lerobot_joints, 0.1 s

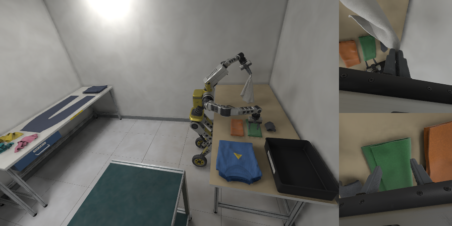R joints 114 55 -120 85 -76 82 -64, 490 -351 873, 0 0 -100, -100 1 0, 62. L joints 144 27 -97 74 -63 87 132, 472 91 1258, 53 -25 -81, 82 -10 57, 4. Torso joints 299. Base. Camera 148 -1687 1913, -29 79 -54, 96 26 -13
{"right_j1.pos": 113.9, "right_j2.pos": 54.6, "right_j3.pos": -120.0, "right_j4.pos": 84.7, "right_j5.pos": -75.5, "right_j6.pos": 81.7, "right_j7.pos": -64.3, "right_grip.pos": 56, "left_j1.pos": 144.3, "left_j2.pos": 26.6, "left_j3.pos": -96.7, "left_j4.pos": 73.6, "left_j5.pos": -63.2, "left_j6.pos": 87.2, "left_j7.pos": 131.6, "left_grip.pos": 4, "t1.pos": 298.8, "forward.pos": 0.0, "left.pos": 0.0, "turn_left.pos": 0.0}

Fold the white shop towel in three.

{"right_j1.pos": 113.9, "right_j2.pos": 54.6, "right_j3.pos": -120.0, "right_j4.pos": 84.7, "right_j5.pos": -75.5, "right_j6.pos": 81.7, "right_j7.pos": -64.3, "right_grip.pos": 56, "left_j1.pos": 144.3, "left_j2.pos": 26.6, "left_j3.pos": -96.7, "left_j4.pos": 73.6, "left_j5.pos": -63.2, "left_j6.pos": 87.2, "left_j7.pos": 131.7, "left_grip.pos": 2, "t1.pos": 298.8, "forward.pos": -0.1, "left.pos": -0.1, "turn_left.pos": 0.0}
